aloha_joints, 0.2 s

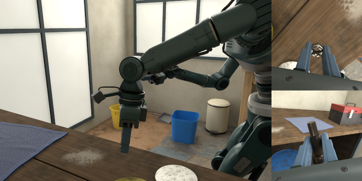R joints 25 -9 -45 85 -134 22 -54, 488 232 164, 49 87 -1, 81 -45 38, 20. L joints 36 104 -64 89 -83 57 21, 298 647 76, 8 12 -99, 54 -84 -5, 21. Torso joints 430. Camera 11 1098 382, 47 -84 -28, -87 -49 -1
[0.629, 1.812, -1.115, 1.553, -1.452, 1.003, 0.361, 0.19, 0.437, -0.157, -0.792, 1.477, -2.337, 0.385, -0.942, 0.18, 0.430]

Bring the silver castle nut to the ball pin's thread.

[0.631, 1.850, -1.062, 1.685, -1.507, 1.019, 0.574, 0.00, 0.439, -0.153, -0.798, 1.475, -2.333, 0.377, -0.941, 0.00, 0.432]
